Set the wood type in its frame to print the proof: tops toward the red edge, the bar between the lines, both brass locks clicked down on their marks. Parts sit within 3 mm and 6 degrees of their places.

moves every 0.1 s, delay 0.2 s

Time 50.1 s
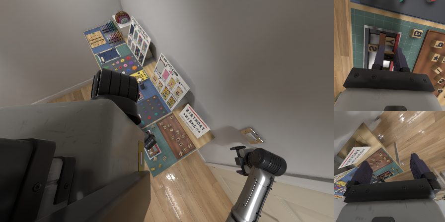C568 R588652247500600500509500400094e547624179 L461724289478590536585500552025e419641321 E585568

L499511501
L499508501500500500514
L499505501500500500510
hold
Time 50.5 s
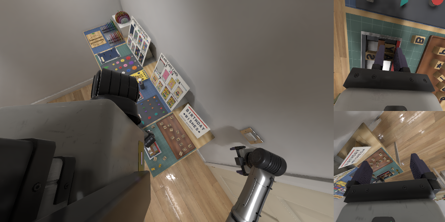C568 R588652247500600500509500400094e547624179 L459729292478590536585500552025e420641322 E585568

hold
hold
hold
hold
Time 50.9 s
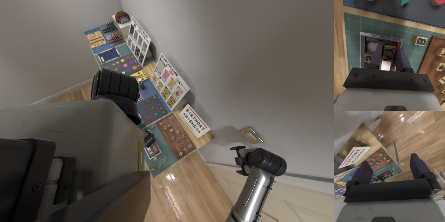C568 R588652247500600500509500400094e547624179 L459730292478590537585500552035e420642322 E585568

hold
L500491500
L503483500500500500504
L516483500
L533488500
L552493500
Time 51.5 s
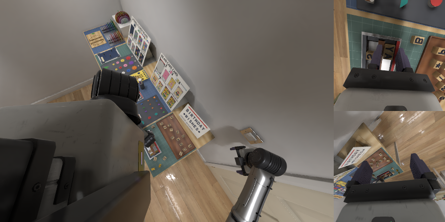C568 R588652247500600500509500400094e547624179 L459726292478591536585500552035e419641323 E585568

L562498500
L567500500
L566500500
L566500500
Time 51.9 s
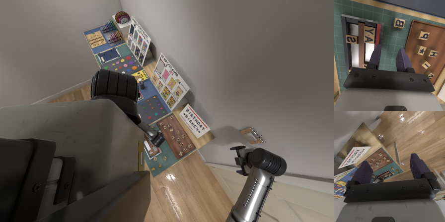C568 R588652247500600500509500400094e547624179 L479723292478591536585500552039e430647321 E585568

L566500500
L566500500
L565500499
L553502500
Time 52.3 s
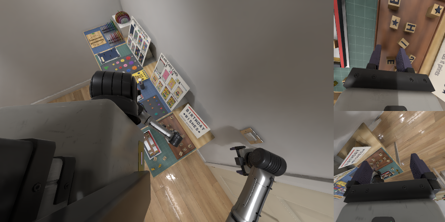C568 R588652247500600500509500400094e547624179 L507723292478590537585500552039e451654316 E585568

L539504500
L522506500499500500500
L512505500
L503503500
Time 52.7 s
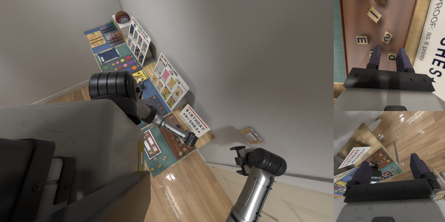C568 R588652247500600500509500400094e547624179 L529724292478590537585500552039e471656310 E585568

hold
hold
hold
L498503500500498500500
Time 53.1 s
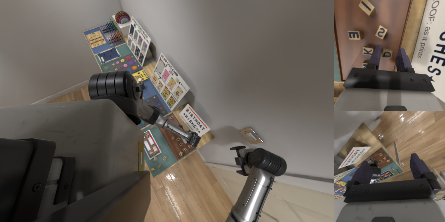C568 R588652247500600500509500400094e547624179 L533725292478591536585500552039e474656309 E585568

L496506499
L497509499500498500500
L499510499500499500481
L500507500
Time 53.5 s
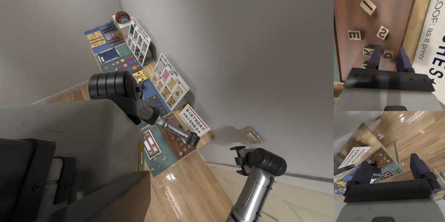C568 R588652247500600500509500400094e547624179 L532727292477591535584500554039e473656309 E585568

L500504500
L500502500
hold
hold
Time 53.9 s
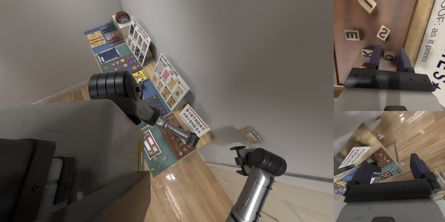C568 R588652247500600500509500400094e547624179 L531730292477591535584500554034e474656308 E585568

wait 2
L500500500500500500493
hold
L500500500500500500504
hold
L500498500
L500488500
L498478500
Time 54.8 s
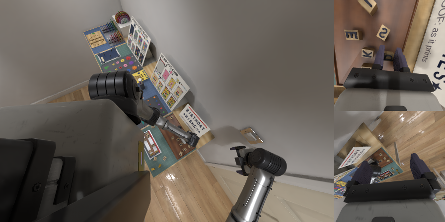C568 R588652247500600500509500400094e547624179 L532730292477591535584500554025e474656308 E585568

L489478499
L477484498
L459492495
L444498494500501500500
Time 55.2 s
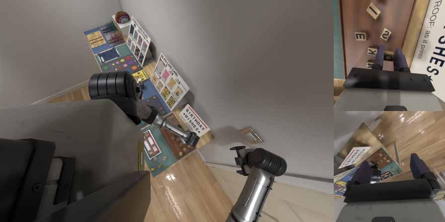C568 R588652247500600500509500400094e547624179 L529722292477591535584500554025e470656310 E585568

L436501493
L436500493501501500500
L437500493
L436501493500501501500
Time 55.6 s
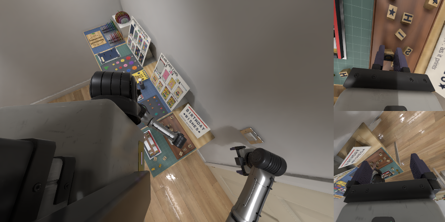C568 R588652247500600500509500400094e547624179 L505721289478591535584500554025e453655314 E585568

L436501493
L439500493500501500500
L450502494
L463504496
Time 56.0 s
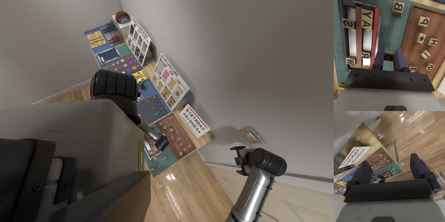C568 R588652247500600500509500400094e547624179 L478721286478591536585500552025e433649317 E585568

L478505498
L489505499
L496503499
hold
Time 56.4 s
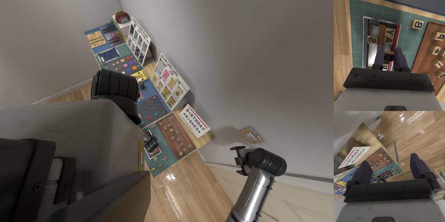C568 R588652247500600500509500400094e547624179 L464722284478591536585500552025e422644319 E585568

hold
hold
L498505506
L494510511
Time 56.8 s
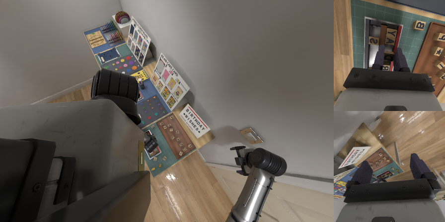C568 R588652247500600500509500400094e547624179 L464723284478591536585500552025e422644318 E585568

L494512510
L497512505
L499511502
L499509501500500500514
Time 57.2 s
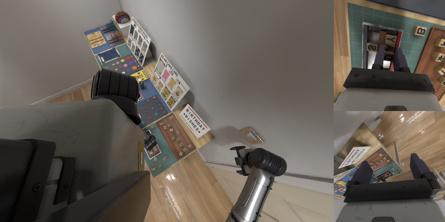C568 R588652247500600500509500400094e547624179 L462727287478591536585500552025e422643320 E585568

L499505501500500500510
hold
hold
L500500500
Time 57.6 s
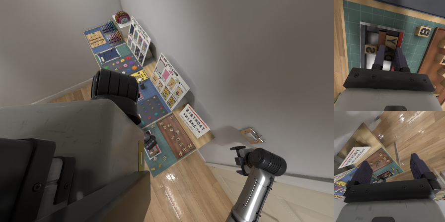C568 R588652247500600500509500400094e547624179 L462730288478591536585500552026e422644319 E585568

hold
hold
hold
L500491500
L501483498500500500504
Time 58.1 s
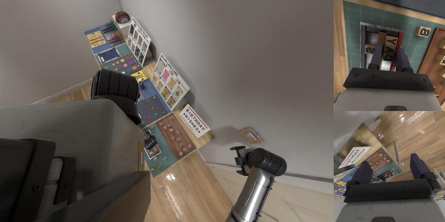C568 R588652247500600500509500400094e547624179 L462730288478591536585500552035e422644319 E585568

L508483490500498500500
L518488479500495500500
L528494466500492500500
L532498460500490500500
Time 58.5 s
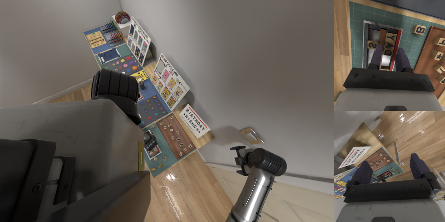C568 R588652247500600500509500400094e547624179 L464724285477591536584500554035e422643319 E585568

L534500457500489500500
L535500457500489500500
L535500456500489500500
L534500458500490500500
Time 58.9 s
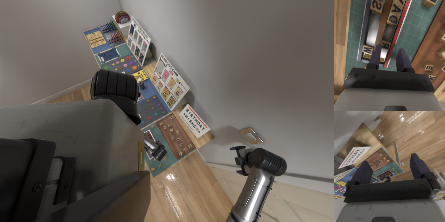C568 R588652247500600500509500400094e547624179 L477723268472591532575500566039e430651304 E585568

L528502465500492500500
L520504475500494500500
L511505486500496500500
L506505493
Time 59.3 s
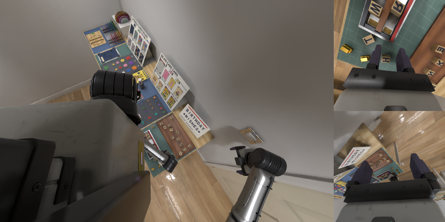C568 R588652247500600500509500400094e547624179 L490724252468591528566500575039e442655287 E585568

L502504497
hold
L500500500
hold
